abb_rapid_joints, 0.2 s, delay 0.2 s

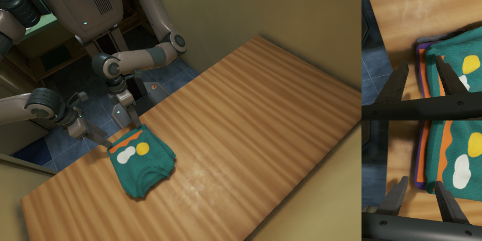R joints 65 64 -73 123 -108 77 -28, 538 -303 908, 21 16 -96, 98 -7 20, 56. L joints 55 -6 -62 96 -138 111 165, 544 -161 907, 19 -11 -98, 98 -5 20, 56. Torso joints 729. Base. Camera 994 -190 1540, -43 23 -87, 64 76 -11
T_ROB_R: MoveAbsJ [64.7,63.5,-72.8,123.0,-108.0,76.9,-28.4], vmax, fine, tool0;
T_ROB_R: g_MoveTo 55.7;
T_ROB_L: MoveAbsJ [55.0,-5.8,-62.2,95.8,-138.0,110.9,164.6], vmax, fine, tool0;
T_ROB_L: g_MoveTo 55.6;
Set_torso [729.5];
Set_base [0.0,0.0,0.0];

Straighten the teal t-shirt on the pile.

T_ROB_R: MoveAbsJ [70.8,61.4,-70.6,117.9,-99.0,83.4,-32.2], vmax, fine, tool0;
T_ROB_R: g_MoveTo 69.4;
T_ROB_L: MoveAbsJ [62.7,-6.6,-60.7,90.5,-128.5,111.1,165.3], vmax, fine, tool0;
T_ROB_L: g_MoveTo 69.4;
Set_base [-0.1,0.0,0.0];
